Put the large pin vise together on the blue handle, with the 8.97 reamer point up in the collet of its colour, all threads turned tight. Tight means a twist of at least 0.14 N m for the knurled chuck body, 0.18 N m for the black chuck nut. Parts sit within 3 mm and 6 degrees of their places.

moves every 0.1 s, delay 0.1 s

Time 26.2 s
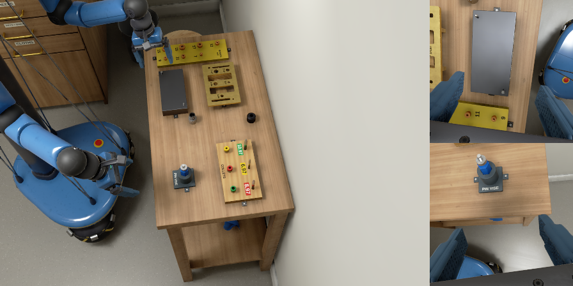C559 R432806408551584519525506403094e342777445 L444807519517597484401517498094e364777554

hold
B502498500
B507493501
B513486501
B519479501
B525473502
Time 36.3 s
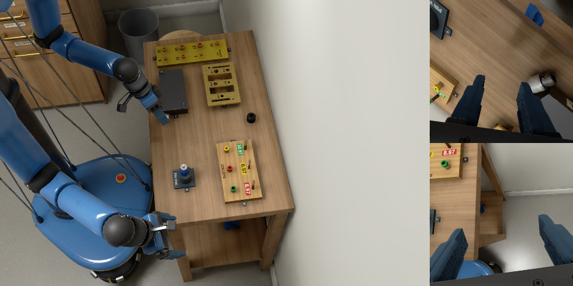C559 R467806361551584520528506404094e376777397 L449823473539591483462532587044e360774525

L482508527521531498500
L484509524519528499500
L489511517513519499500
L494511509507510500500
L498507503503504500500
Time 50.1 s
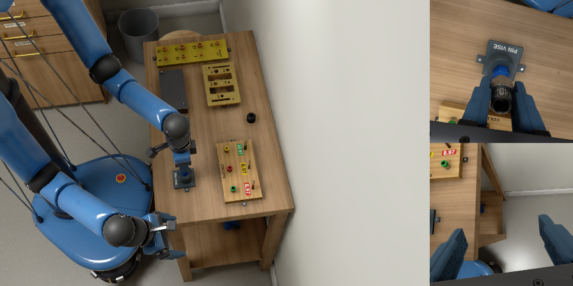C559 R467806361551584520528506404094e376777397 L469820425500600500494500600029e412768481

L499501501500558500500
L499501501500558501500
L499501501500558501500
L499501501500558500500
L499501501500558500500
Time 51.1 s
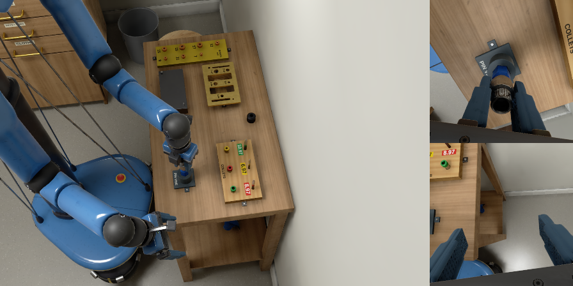C559 R467806361551584520528506404094e376777397 L469820425500600500589500455029e412768481

L499501501500558500500
L500500501500558500500
L500500501501558500500
L500500501501558500500
L500500501500554500510
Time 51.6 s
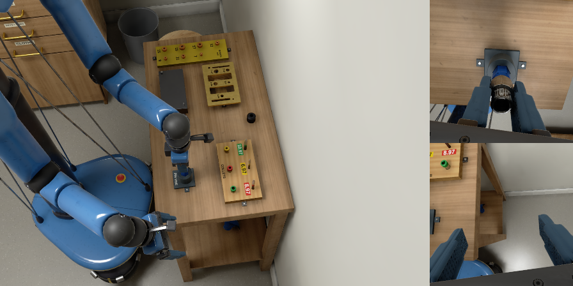C559 R467806361551584520528506404094e376777397 L469820425501600500489500401029e412768481

L500500501500533500508
L500500500500512500500
hold
L500499500500496500500
L500500500501476500500
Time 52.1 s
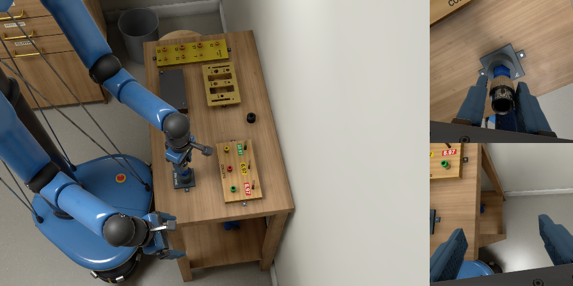C559 R467806361551584520528506404094e376777397 L469820425500600499451500413037e412768482

L500500500501455500500
L500499500500446500500
L499500500500445500500
L499500500500445500500
L500500500500444500500
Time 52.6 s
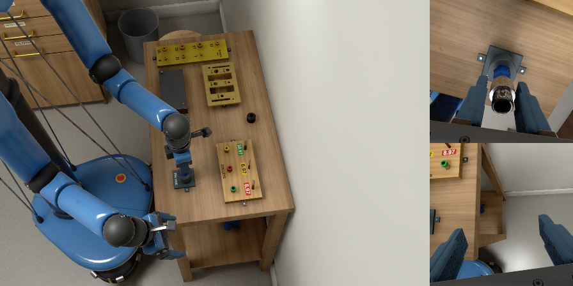C559 R467806361551584520528506404094e376777397 L469821425500600500535500406037e412768481

L500500500500444500500
L500499500500445500500
L500499500500445500500
L500500500500444500500
L500500500500444500500
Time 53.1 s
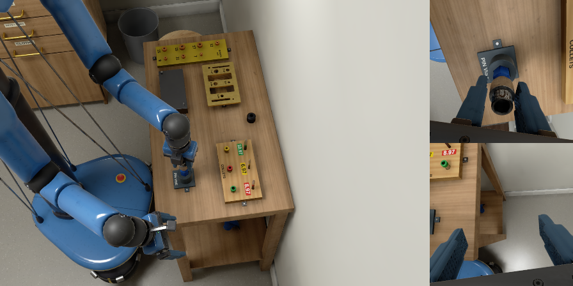C559 R467806361551584520528506404094e376777397 L469820425500600500599500485037e412768481

L500500500500445500500
L500500500500445500500
L500500500500445500500
L500499500500445500500
L500499500500444500500
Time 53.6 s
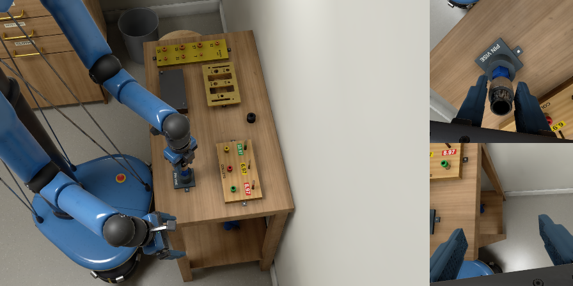C559 R467806361551584520528506404094e376777397 L469821425500600500562500579037e412768481

L500500500500444500500
L499500501500444500500
L499500501499444500500
L500500500499445500500
L500499500500445500500
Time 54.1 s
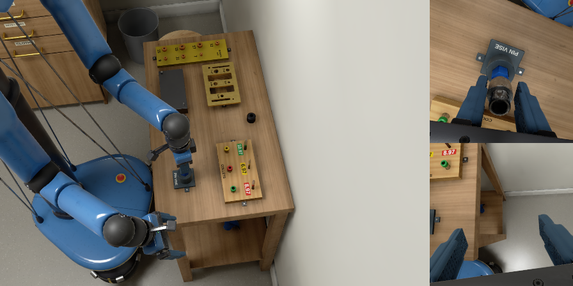C559 R467806361551584520528506404094e376777397 L469821425500600500461500592037e412768481

L500499500500447500463
L500500500500460500500
L500500500500476500500
L500500500500488500500
hold
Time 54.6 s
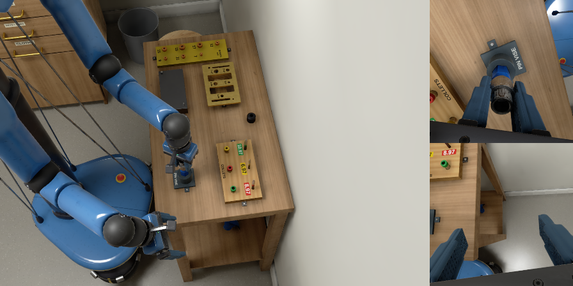C559 R467806361551584520528506404094e376777397 L469820425500600500410500543029e412768481

hold
hold
hold
L500500500500525500500
L500500500500549500500
L499500500500556500500
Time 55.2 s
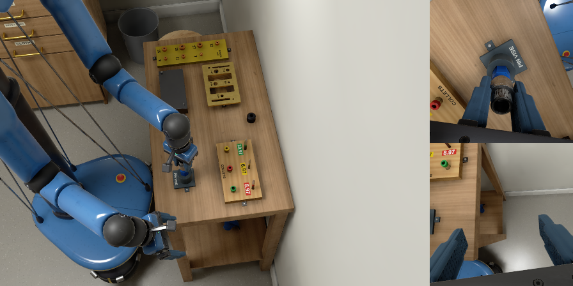C559 R467806361551584520528506404094e376777397 L469820425500600500423500563029e412768481

L499500500500557500500
L499500500500558500500
L499500500500557501500
L499500500500557501500
L499500500500557500500
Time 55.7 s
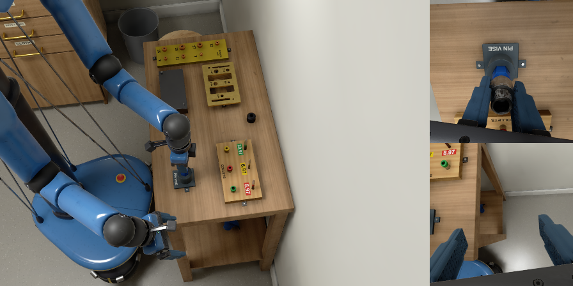C559 R467806361551584520528506404094e376777397 L469820425500600500520500598029e412768481

L499500501499557500500
L499500501500558501500
L499500500500557500500
L499500500500557500500
L499500500500558501500
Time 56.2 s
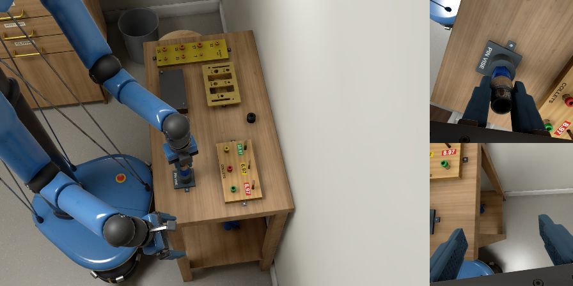C559 R467806361551584520528506404094e376777397 L469821425501600500596499528029e412768481

L499500500500557501500
L499500501500557501500
L499500501500557500500
L499500501500557500500
L499500501500557501500
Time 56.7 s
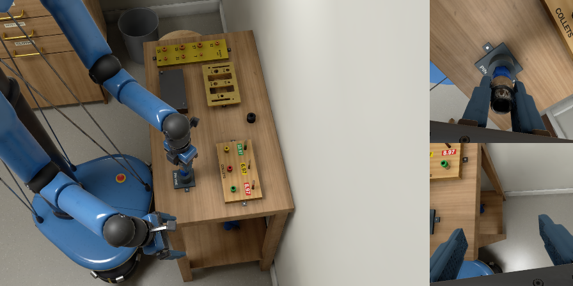C559 R467806361551584520528506404094e376777397 L469821425501600500569499427029e412768481

L499500501500557501500
L500500500500557500500
L500500500500557500500
L500500500500554500510
L500500500500533500508
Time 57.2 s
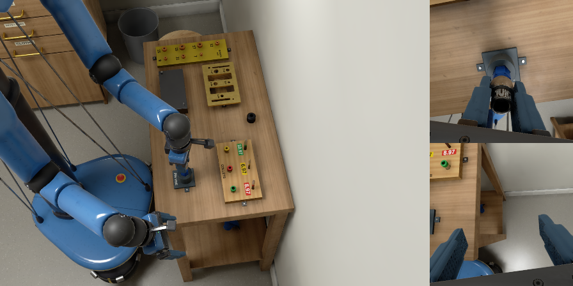C559 R467806361551584520528506404094e376777397 L469821425500600500468500405029e412768481

L499500500500511500500
L499500500500502500500
hold
hold
L501499500500496500500
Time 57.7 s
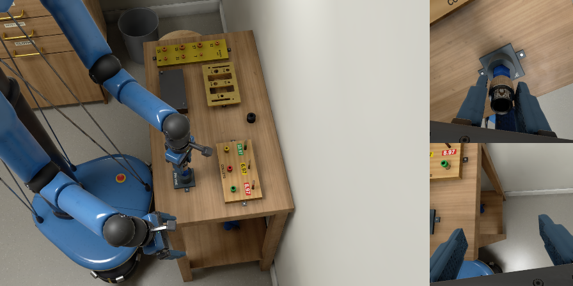C559 R467806361551584520528506404094e376777397 L468821425500600500450500413037e412768481

L501499500500476500500
L500500501500455500500
L499500501500446500500
L500500500500445500500
L500499499500445500500
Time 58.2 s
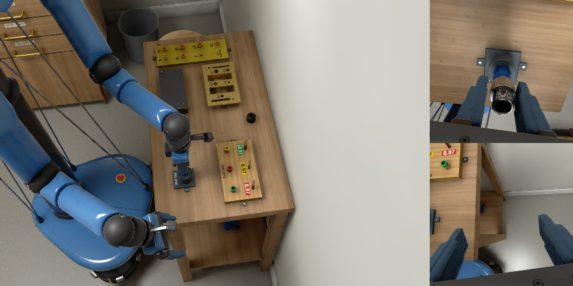C559 R467806361551584520528506404094e376777397 L469821425500600500515500401037e412768482

L500499500500445500500
L500500500500445500500
L500500500500444501500
L500500500500444501500
L500500500500445500500
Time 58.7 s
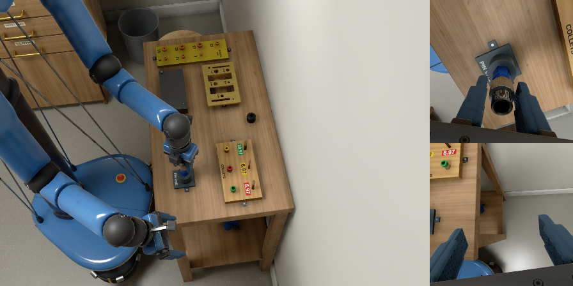C559 R467806361551584520528506404094e376777397 L469821425500600500594500465037e412768481

L499500500500445500500
L499499500500445500500
L500499500500444500500
L500500500500444501500
L500500500500445501500
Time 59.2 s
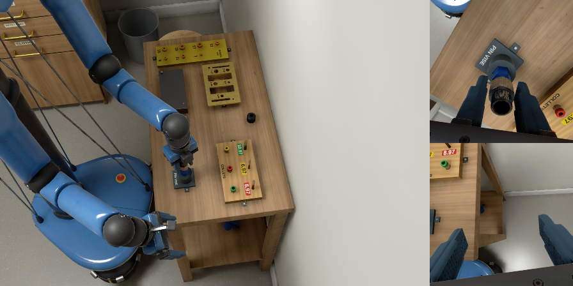C559 R467806361551584520528506404094e376777397 L469821425500600500577500564037e412768481

L500500501500445500500
L500500501500445500500
L500499500500444500500
L500499500500444500500
L499500500500444500500
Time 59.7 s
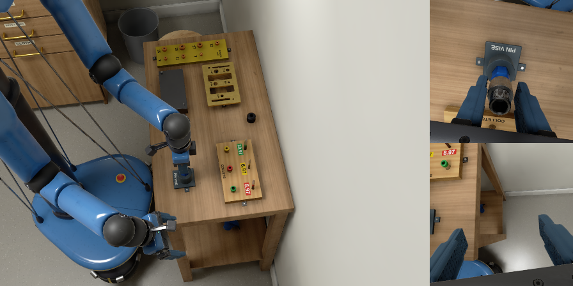C559 R467806361551584520528506404094e376777397 L469821425500600500481500598037e412768481

L499500500500445501500
L500500500500447500463
L501500500500460500500
L500500500500476500500
L500499500500489500500
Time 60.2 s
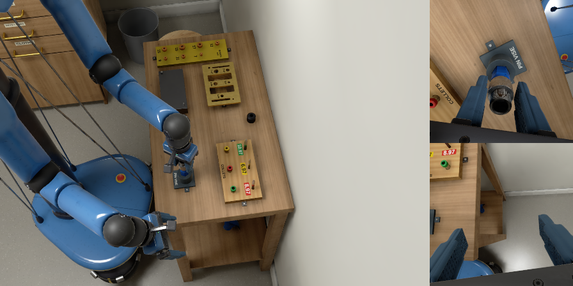C559 R467806361551584520528506404094e376777397 L469821425500600500412500547035e412768481

hold
hold
L499499500500500500500
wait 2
L500500500500524500500
L500500500500549500500
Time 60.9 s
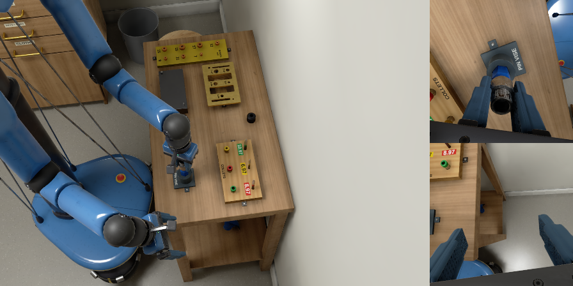C559 R467806361551584520528506404094e376777397 L469821425500600500409500541029e412768481

L499500500500557500500
L499500500500557500500
L499500500500557500500
L499500500500557501500
L499500501500557501500
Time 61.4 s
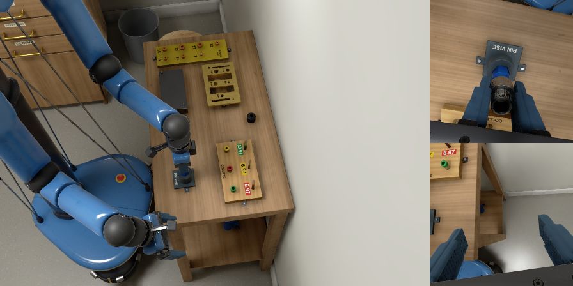C559 R467806361551584520528506404094e376777397 L469821425501600500498500600029e412768481

L499500501500557500500
L499500501500557500500
L499500501500558500500
L499500501500557500500
L499500501500557501500
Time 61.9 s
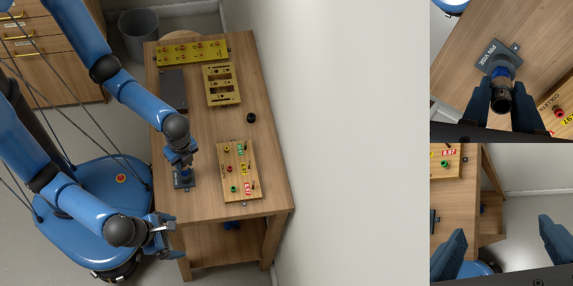C559 R467806361551584520528506404094e376777397 L469821425501600500588499548029e412768481

L499500501500558501500
L499500501500557500500
L499500501500557500500
L499500501500557501500
L499500501500557501500
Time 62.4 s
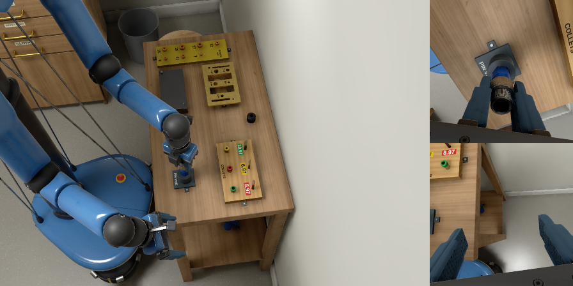C559 R467806361551584520528506404094e376777397 L469821425501600500589499454029e411768482

L499500501501558500500
L499500501501558500500
L500500501500557500500
L500500501500557500500
L500500501500553500510
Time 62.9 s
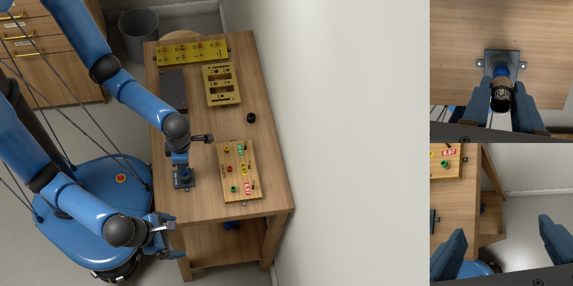C559 R467806361551584520528506404094e376777397 L469821425500600499489499401029e412768481

L500500500500533500508
hold
L500499500501502500500
hold
L500500500
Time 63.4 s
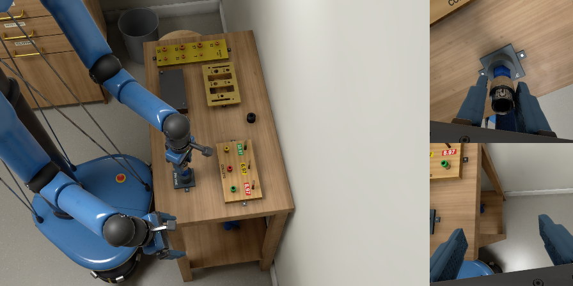C559 R467806361551584520528506404094e376777397 L469821425500600500450500413037e412768481

L499500500500496500500
L499500500500477500500
L500500500500457500500
L500500500500448500500
L500499500500446500500
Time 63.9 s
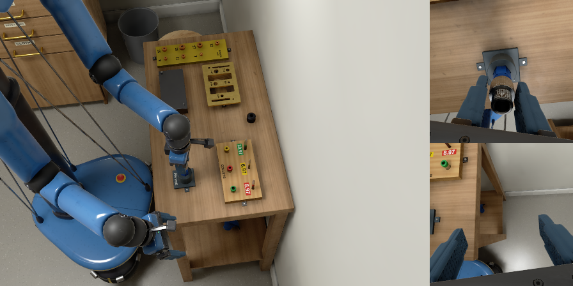C559 R467806361551584520528506404094e376777397 L469821425500600500492500400037e412768481

L500499500500446500500
L500500500500446500500
L500500500500446500500
L500500501500446500500
L500500501500446500500
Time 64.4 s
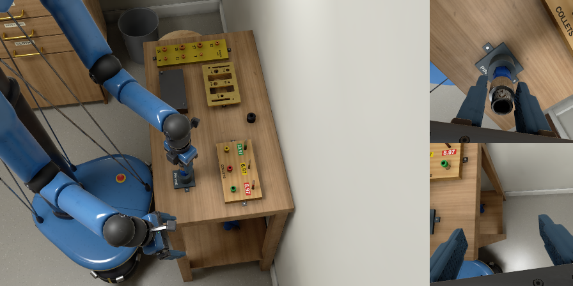C559 R467806361551584520528506404094e376777397 L469821425500600500581500442037e412768481

L500500500500446500500
L500499500500446500500
L499499500500446500500
L499500500500446500500
L500500500500446500500
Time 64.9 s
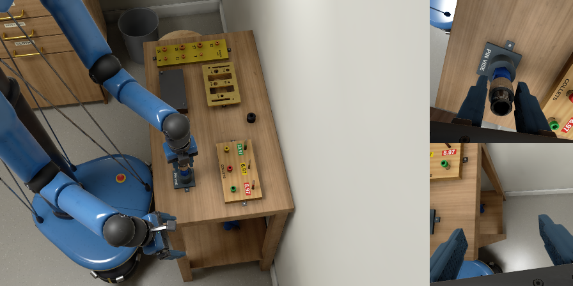C559 R467806361551584520528506404094e376777397 L468821425500600500592500540037e412768481

L500499500500446501500
L500499500500446501500
L500500500500447500500
L500500500500447500500
L500500500500446500500
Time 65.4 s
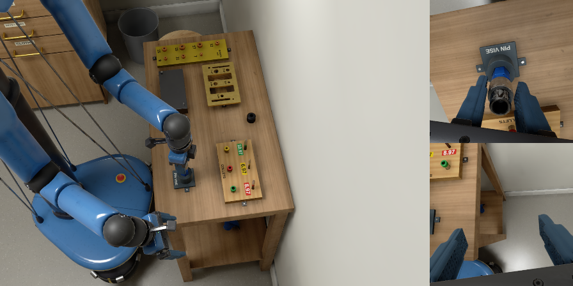C559 R467806361551584520528506404094e376777397 L469821425500600500513500599037e412768481

L500500500500446500500
L500500500500446500500
L500500500500446500500
L500500500500446500500
L499499500500449500463
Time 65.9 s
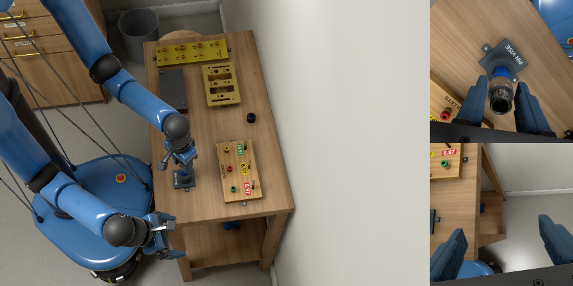C559 R467806361551584520528506404094e376777397 L469821425500600500422500562037e412768481

L499499500500461500500
L500500500500476500500
L500500500500489500500
L500500500500496500500
hold
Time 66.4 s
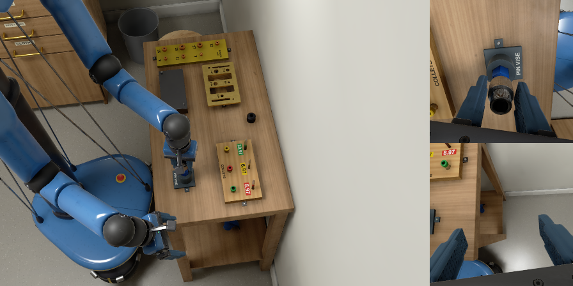C559 R467806361551584520528506404094e376777397 L469821425500600500401500515037e412768481

hold
hold
hold
L500500501500525500500
L500500501500549500500
L500500500500556500500
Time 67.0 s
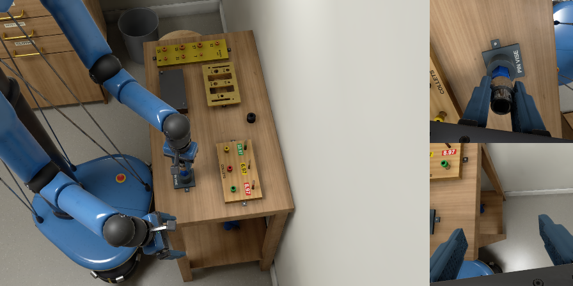C559 R467806361551584520528506404094e376777397 L469821425500600500408500540029e412768481

L499500500500557500500
L499500500500557500500
L499500500500557500500
L499500500500558500500
L499500501499558500500
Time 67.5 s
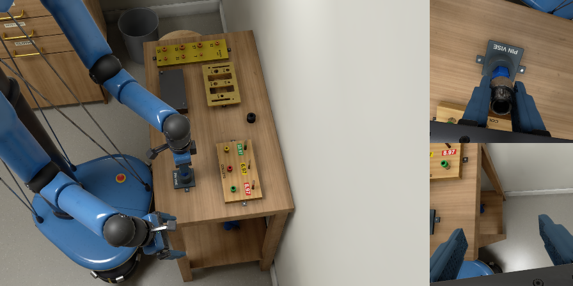C559 R467806361551584520528506404094e376777397 L469821425500600500492500600029e412768481

L499500501499557500500
L499500500500557500500
L499500500500557500500
L499500501500557501500
L499500501500557501500
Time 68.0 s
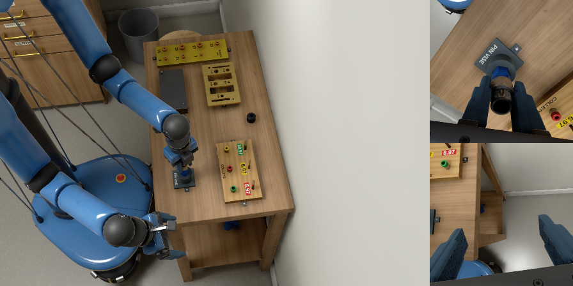C559 R467806361551584520528506404094e376777397 L469821425501600500585499553029e412768481

L499500501500557500500
L499500501500558500500
L499500501500558500500
L499500500500557500500
L499500500501557501500
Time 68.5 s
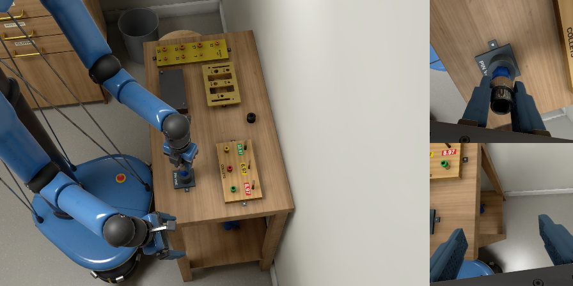C559 R467806361551584520528506404094e376777397 L469821425501600499586499449029e411768482

L499500501500558500500
L499500501500558500500
L500500501500558500500
L499500501499554500510
L499499501500534500508
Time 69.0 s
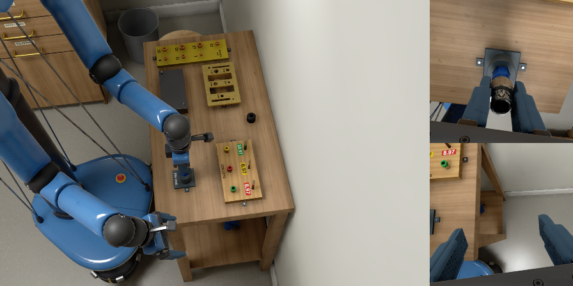C559 R467806361551584520528506404094e376777397 L469821425500600500496500400030e412768481

hold
hold
hold
L501500500
hold
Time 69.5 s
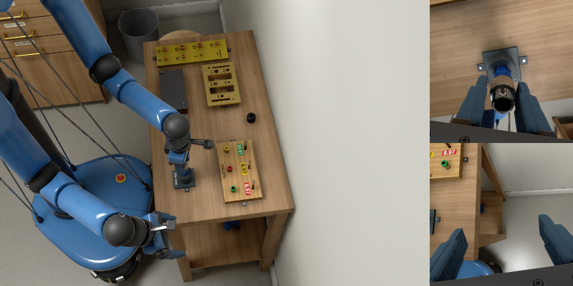C559 R467806361551584520528506404094e376777397 L468821425500600500477500403037e412768481

L500500499500501500500
hold
hold
hold
R508502508500499500460 L500489501499500499500
R518506517500498501460 L501477500498500498500
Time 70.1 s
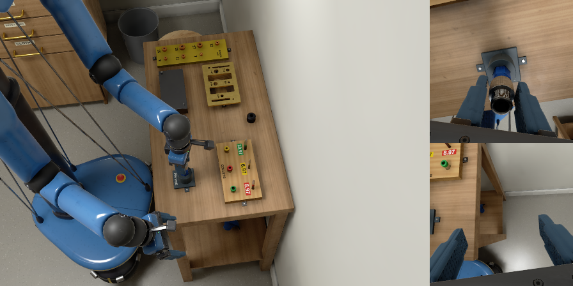C559 R467806361551584520528506404094e376777397 L469821425500600500476500403037e412768481

R527509527499497501460 L501468500498499497500
R532510536499496501500 L503466502497499496523
R533511542499496501460 L513476512493496492500
R533511545499496500471 L524490525490492488500
R529511549499495500500 L529502536488489486500
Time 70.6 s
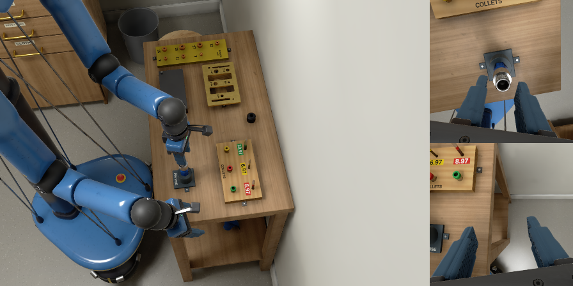C559 R482811377548585522533505406059e383776396 L471807427508599493479495402037e410769484

R526511551498495500500 L529508543489488485500
R523511553498495499500 L526510547491487486500
R520510553499495499500 L523509548493487488500
R516510553499495499500 L518509546495488491500
R513510554499495498500 L514510542497489493500
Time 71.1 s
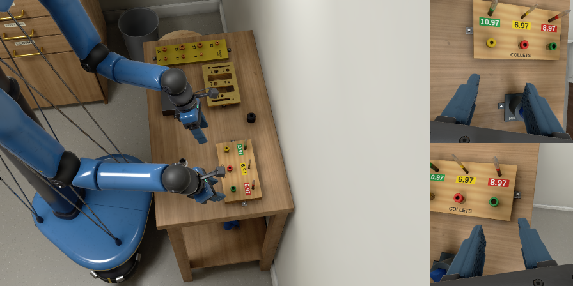C559 R497818405546586523542503409044e391774401 L487810450536591479498478402061e399776501

R510510550499495498500 L509508533499492495500
R508509542500495499500 L505504522499495497500
R506510528 L502502510
R506511515500499499500
R503507506
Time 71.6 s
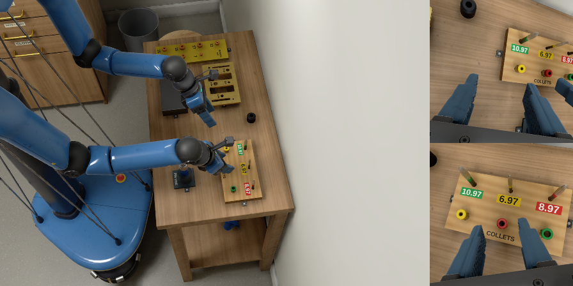C559 R504823429545585526549500413044e397772407 L492813465545587480508474404060e393777506

hold
L500499500
hold
R500500500
hold
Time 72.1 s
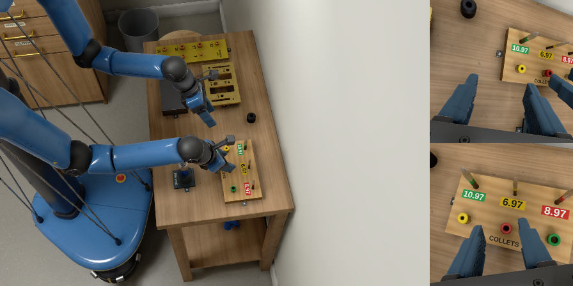C559 R504825430546585526550500413044e398772407 L492813465545587481508474404060e393777506

R501503500500500500490
R503508499
R504514499
R504518500500500501500
R503517501
